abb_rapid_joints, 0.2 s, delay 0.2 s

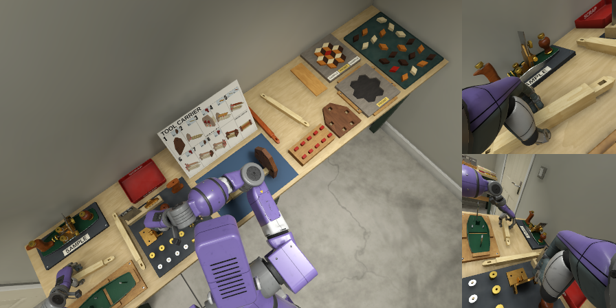R joints 127 19 -67 110 72 -75 52, 460 123 222, 0 21 -98, 73 67 15, 0, tips 21 44 80, 18 46 124, 6 44 74, -10 40 66. L joints 99 75 -63 66 100 -57 -24, 559 531 29, -1 -5 -100, -99 16 0, 40, tips 15 -19 124, 23 -75 125, 6 -74 126, -10 -40 67. Torso joints 332. Base. Camera 124 -84 1349, 33 -16 -93, -60 -79 -8
T_ROB_R: MoveAbsJ [126.9,18.7,-67.4,109.9,72.4,-75.2,52.2], vmax, fine, tool0;
T_ROB_R: g_MoveTo 0.0;
T_ROB_R: Set_thumb [21.2,44.0,80.2];
T_ROB_R: Set_index [17.6,46.4,124.1];
T_ROB_R: Set_middle [6.2,43.8,74.5];
T_ROB_R: Set_ring [-10.0,40.3,65.9];
T_ROB_L: MoveAbsJ [98.7,75.3,-62.8,65.5,100.1,-57.5,-24.1], vmax, fine, tool0;
T_ROB_L: g_MoveTo 40.1;
T_ROB_L: Set_thumb [15.2,-19.3,124.2];
T_ROB_L: Set_index [23.4,-74.8,124.9];
T_ROB_L: Set_middle [6.2,-74.2,125.5];
T_ROB_L: Set_ring [-9.7,-40.0,66.5];
Set_torso [332.0];
Set_base [0.0,0.0,0.0];

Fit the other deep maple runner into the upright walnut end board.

T_ROB_R: Set_thumb [21.1,43.9,80.7];
T_ROB_R: Set_index [17.3,47.4,124.7];
T_ROB_R: Set_middle [6.1,43.8,74.4];
T_ROB_R: Set_ring [-9.8,39.7,65.9];
T_ROB_L: MoveAbsJ [98.7,75.3,-62.8,65.6,100.0,-57.5,-24.0], vmax, fine, tool0;
T_ROB_L: g_MoveTo 4.5;
T_ROB_L: Set_thumb [18.5,-45.1,120.3];
T_ROB_L: Set_index [21.9,-59.6,122.3];
T_ROB_L: Set_middle [4.3,-59.7,120.9];
T_ROB_L: Set_ring [-9.8,-39.9,66.6];
Set_base [0.0,-0.1,0.0];
